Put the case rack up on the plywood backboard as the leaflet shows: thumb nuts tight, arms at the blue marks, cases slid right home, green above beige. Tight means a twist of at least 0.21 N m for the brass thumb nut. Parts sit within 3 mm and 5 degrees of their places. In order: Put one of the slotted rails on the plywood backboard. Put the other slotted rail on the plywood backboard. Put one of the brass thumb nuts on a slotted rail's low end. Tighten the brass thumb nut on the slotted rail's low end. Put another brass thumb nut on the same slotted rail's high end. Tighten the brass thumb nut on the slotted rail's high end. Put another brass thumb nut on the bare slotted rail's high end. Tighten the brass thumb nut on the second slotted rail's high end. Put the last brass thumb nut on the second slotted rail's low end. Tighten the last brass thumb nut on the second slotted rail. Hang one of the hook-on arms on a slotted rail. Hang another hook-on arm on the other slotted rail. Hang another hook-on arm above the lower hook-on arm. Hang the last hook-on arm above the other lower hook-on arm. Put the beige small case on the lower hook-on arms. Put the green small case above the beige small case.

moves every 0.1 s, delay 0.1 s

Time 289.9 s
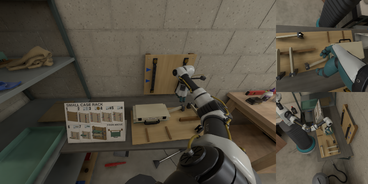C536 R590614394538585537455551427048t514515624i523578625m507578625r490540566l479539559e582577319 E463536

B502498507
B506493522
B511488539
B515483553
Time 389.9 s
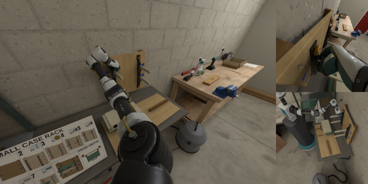C536 R445577440477590536584500555029t515525624i524569625m506569625r490543556l478542551e470572345 E422535

R500497498t503539484i498480494
R501498497
hold
hold
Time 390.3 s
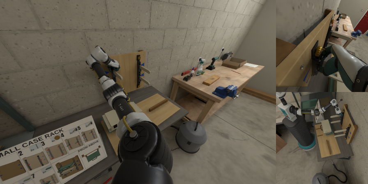C536 R444577441477590536584500555029t515525624i524569625m507569625r490543556l478542551e468571345 E422535

hold
R500498501499501500500
R498498503
R498502501499501500500
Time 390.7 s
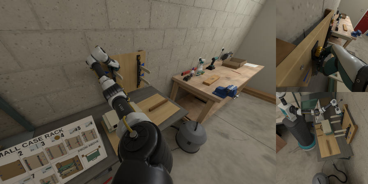C536 R444577441477590536584500554029t514525624i524569625m507569625r490543556l478542551e467570345 E422535

R499506498
R500510498
R501510499
R501506499
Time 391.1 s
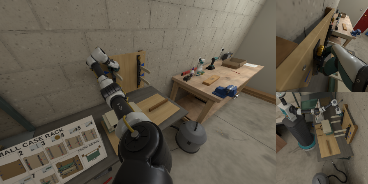C536 R444580442477591535584500554029t514525624i524569625m507569625r490543556l478542551e466569345 E422535

R501502498
R502501496
R503500494t506539484
hold
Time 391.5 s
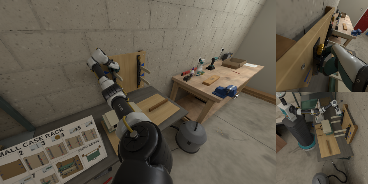C536 R444581442477590536584500554029t514524624i525569625m507569625r490543556l478542551e467570345 E422535

R502499495
hold
hold
R502499497t502532488i497483495m499484493
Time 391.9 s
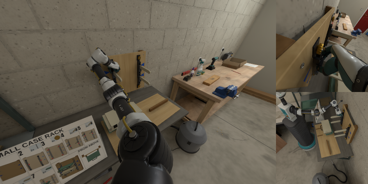C536 R444581441477590536584500554030t516524624i525569625m507569625r490543556l478542551e468572345 E422535

R501499498500500500500t500513497i499494499m500494498
Rt500499500i500501500m500501500
Rt500497500i500503500m500503500
Rt500496500i500505500m500504500
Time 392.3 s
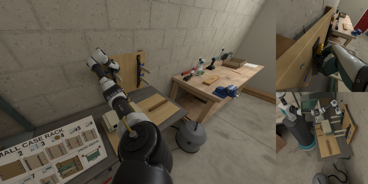C536 R444581442477590536584500554032t516523625i525570625m507570625r490543556l478542551e468571345 E422535

R502497497t500489499i500511500m500511500r500499502l500500502
R505488492t499492500i499508500m499509500r500498506l501498505
R508478487t499496500i499503500m499503500r500499504l500499503
R510474484l501498505
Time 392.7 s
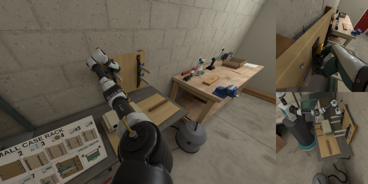C536 R445580441477591536584500554050t516514624i525580625m507580625r490542558l478541553e469572345 E422535

R510477485r501498504l500499504
R507485490t500501500
hold
Rr500500502l501500501
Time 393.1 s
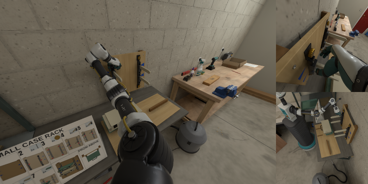C536 R448571436477590536584500554049t515515624i524579625m506578625r490540564l478539558e472572346 E422535

Rr499501502
R500498498
Ri500501500
Rt500494501i500508501m500505501r500499505l500499501
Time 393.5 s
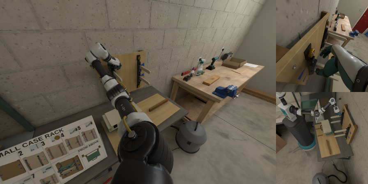C536 R448571436477591536584500554049t515515624i524579625m506578625r490540566l479539559e472572346 E422535

Rt499484501i498514501m499514501r500501525l501497513
Rt500477499i498522499m498522500r498527550l499509538
Rt500479498i498519498m498522500r497560549l493541547
Rm499515499r497559529l491562530
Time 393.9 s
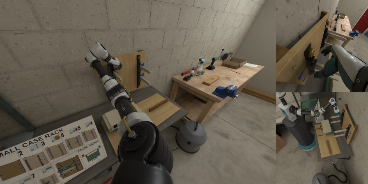C536 R448571436477591536584500554085t515496625i522598626m505596626r488550607l479539587e472572346 E422535

Rr500542505l494552507
Rr501517498
Rr501508499l501511495
R497496493501499498500t500516502i499489501m500488500r500489500l501489503
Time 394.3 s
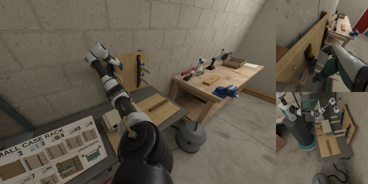C536 R447571436477591536584500554096t515487623i522605624m504606625r488605622l472598606e472572346 E422535

R489491485503496494500r500489500l500489504
R478492473506493489500t500514501i500487500m500488500r500490499l500488503
R468497463508491485500t500509500i500489500m500488500r500490499l500491500
R461510458508490485500t500509499i500488500m500488500r500489500
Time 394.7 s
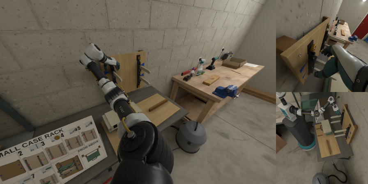C536 R442569429484590539580489559073t515504625i521591625m504593625r488594622l473584611e469575344 E422535

R459523457507489486500t500511500i500488500m500488500r500488500
R463535458506488487500t500510500i500489500m500488500r500488500l499494499
R466542459505488488500t500510500i500488500m500488500r500488500l499490500
R471543461505488489500t500509500i500488500m500488500r500488500l500490500
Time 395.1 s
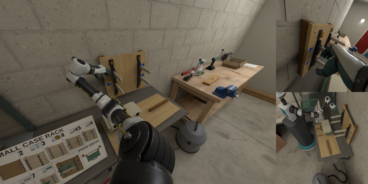C536 R427580413495588547566468568046t515516625i521577626m504577625r488578621l472576609e465590336 E422535

R475540464504489490500t500510500i500489500m500488500r500488500l500495500
R480533469503490492500t500510500i500494500m500495500r500495500l500496500
R485526474502492494500t500504500i500496500m500495500r500495500
R491516483502494497500t500502500i500499500m500499500
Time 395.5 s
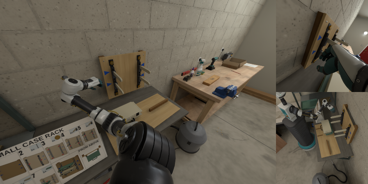C536 R417595400499586551550456575023t515527625i521565626m504566626r488567622l472567610e466605325 E422535

R496507492501497499500t500505498i500496499m500497499
Rt500501500i500499500m500499500
Rt500502500
hold
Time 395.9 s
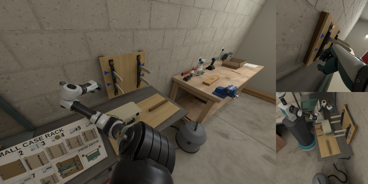C536 R415599397499585552546454576018t515530624i521563625m504563625r488564622l472566610e466609322 E422535

R501497498
hold
B498500501
B494499503
B487497506
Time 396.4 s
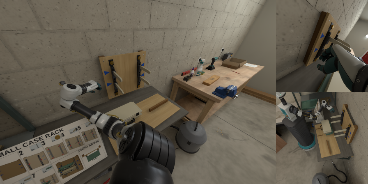C536 R415599397499585552546454576017t515531624i521563626m504563626r488564622l472566610e467609322 E422535

B479495510
B471494513
B464493516
B458491519
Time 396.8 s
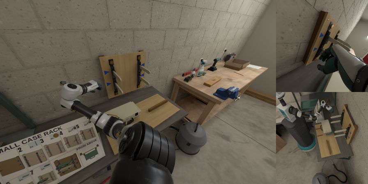C536 R416599397499585552547454576017t515531624i521563626m504563626r488564622l472566610e469609322 E422535

B453490521
B447488524
R500499499 B442487526
B439486528
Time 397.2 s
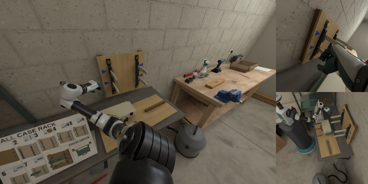C536 R416599397499585552546454576017t515531624i521563626m504563626r488564622l472566610e468609322 E422535

B436486529
B433485531
B433485531
B431484531
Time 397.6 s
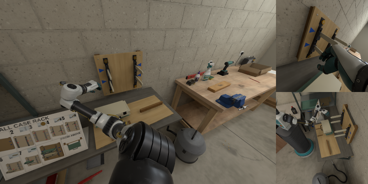C536 R415599397499585552547454576017t515531624i521563626m504563626r488564622l472566610e467609322 E422535

B433485530
B432484531
B434485531
B437486529
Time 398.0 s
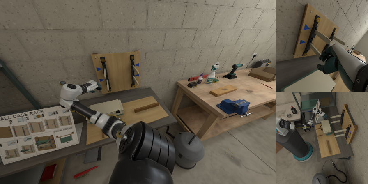C536 R415599398499585552547454576017t515531624i521563626m504563626r488564622l472566610e466609322 E422535

B441487527
B445488525
B450489523
B455490521
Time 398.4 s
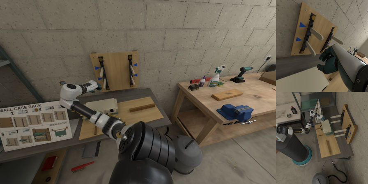C536 R415598397499585552547455576017t515531624i521563626m504563626r488564622l472566610e465609322 E422535

B462492517
B467493515
B474494512
B481496508
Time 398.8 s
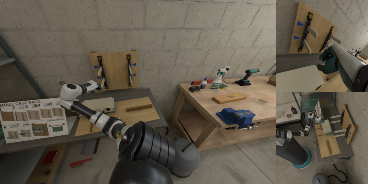C536 R415598397499585552547455576017t515531624i521563626m504563626r488564622l472566610e465609322 E422535

B489498505
hold
hold
hold
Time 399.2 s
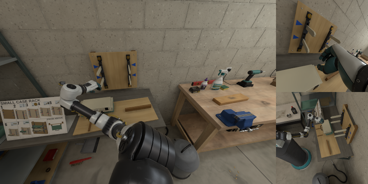C536 R415598397499585552547455576017t515531624i521563626m504563626r488564622l472566610e465609322 E422535

hold
hold
hold
hold
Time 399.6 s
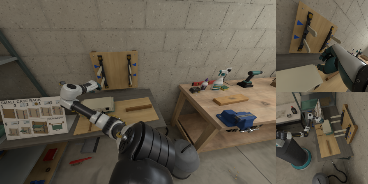C536 R415599397499585552546454576017t515531624i521563626m504563626r488564622l472566610e467609322 E422535

hold
hold
R497509492503496498500
R494522485505492495500
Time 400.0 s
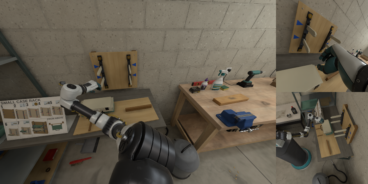C536 R415599397499585552547454576017t515531624i521563626m504563626r488564622l472566610e466609322 E422535

R492538479508487492500
R491546476509483491500
R491555473510480490500
R491556472510478490500
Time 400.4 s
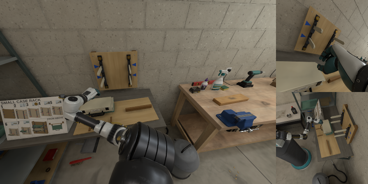C536 R412612391498580560529443577017t515531624i521563626m504563626r488564622l472566610e474619315 E422535

R492555472509479490500
R493549475508480491500
R494538480506484493500
R496528485504488494500
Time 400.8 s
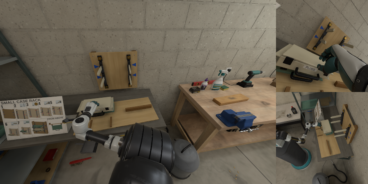C536 R408634381490573568499432573017t515531624i521563626m504563626r488564622l472566610e488629304 E422535

R498515491502493497500
R499505496
R500499499500499500500
hold
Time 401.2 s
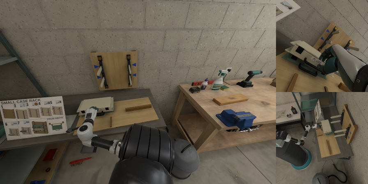C536 R407642377486571569487429570017t515531624i521563626m504563626r488564622l472566610e493631302 E422535

hold
R499506505
R497514509
R497518511
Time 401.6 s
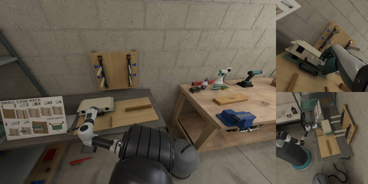C536 R406644378487571569486430570017t515531624i521563626m504563626r488564622l472566610e493631302 E422535

R498517509
R499515507
R499511503500499501500
R500505501
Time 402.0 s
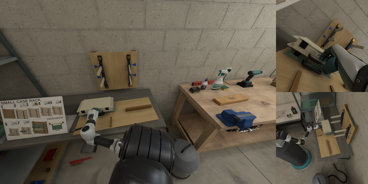C536 R405651382486571569486430570017t515531624i521563626m504563626r488564622l472566610e491630303 E422535

hold
R500498499
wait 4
R499498500
hold
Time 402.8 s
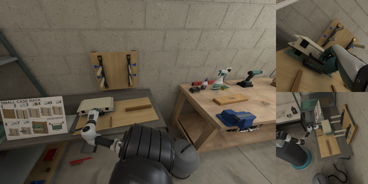C536 R405652382485571569486430570017t515531624i521563626m504563626r488564622l472566610e491630303 E422535

hold
hold
R500499500t500505500i500494500m500495500r500495500l500494500
R500499501
Rt500505500i500494500m500494500r500495500l501494500
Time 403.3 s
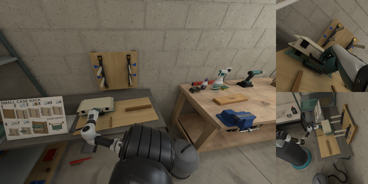C536 R405652383485571569486430570016t515531624i521562626m504562626r488563622l472565610e490630304 E422535

Rt500499500i500493500m500494500r500495500l501494500
Ri500494500m500494500r500495500l500494500
Rt500503499i500497499m500499499r500493500l500493499
Rt502520494i499492496m500497498r500494500
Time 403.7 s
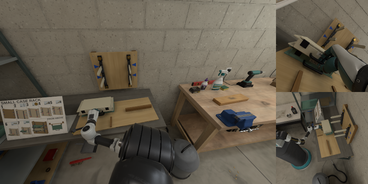C536 R405652383485571569486429570009t515531625i521555627m504556626r488556622l472557610e490630304 E422535

R501498497t504534486i499485493m500494496r500496498
R502490490495500499500t505543478i499480490m500490495r501493497l500499500
R504479483489500498500t505541479i499479490r501491496
R505471477485500497500t505540479m501489495r501492496l500499500
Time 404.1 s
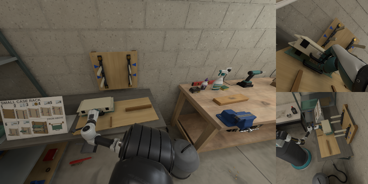C536 R406652382486573567486431571005t515535624i521554626m504555625r487556623l472552609e491630303 E422535

R506469476484500497500i500478490r502491496
R504468479482500496500m501490495
R503467485481499496500i500478489r502493497
R501467489480499496500
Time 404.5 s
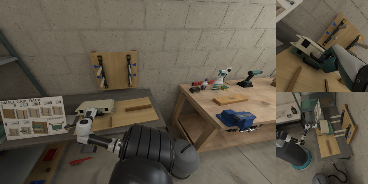C536 R407641373490586550483449584004t516535624i520555626m504555625r488554622l472551609e491630303 E422535

R501469494480500496500i499477488r500495498
R499470500480500496500
R498471506480500495500
R497471513480500495500
